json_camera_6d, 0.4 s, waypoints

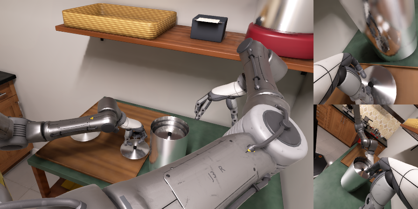R 201 53 760, -5 85 52, -93 -23 30, 104, tips 9 -10 133, 25 113 135, 6 113 135, -12 113 131. L -100 181 1022, -5 85 53, -91 17 -37, 13, tips 16 -30 122, 18 -71 124, 7 -47 80, -11 -43 71. Base. Camera 733, 5 -85 -52
{"right": {"position": [0.201, 0.053, 0.760], "rotation": [-0.375, 0.466, -0.801, -0.926, -0.233, 0.297], "gripper": 0.104, "thumb": [0.009, -0.010, 0.133], "index": [0.025, 0.113, 0.135], "middle": [0.006, 0.113, 0.135], "ring": [-0.012, 0.113, 0.131]}, "left": {"position": [-0.100, 0.181, 1.022], "rotation": [0.405, 0.499, -0.766, -0.913, 0.174, -0.370], "gripper": 0.013, "thumb": [0.016, -0.030, 0.122], "index": [0.018, -0.071, 0.124], "middle": [0.007, -0.047, 0.080], "ring": [-0.011, -0.043, 0.071]}, "base": [0.000, 0.000, 0.000]}

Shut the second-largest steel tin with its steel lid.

{"right": {"position": [0.201, 0.052, 0.760], "rotation": [-0.375, 0.466, -0.802, -0.926, -0.233, 0.297], "gripper": 0.103, "thumb": [0.009, -0.010, 0.133], "index": [0.025, 0.112, 0.135], "middle": [0.007, 0.114, 0.135], "ring": [-0.012, 0.114, 0.131]}, "left": {"position": [-0.100, 0.199, 1.032], "rotation": [0.405, 0.499, -0.766, -0.913, 0.174, -0.369], "gripper": 0.012, "thumb": [0.016, -0.030, 0.122], "index": [0.018, -0.071, 0.124], "middle": [0.007, -0.047, 0.080], "ring": [-0.011, -0.044, 0.071]}, "base": [0.000, 0.000, 0.000]}
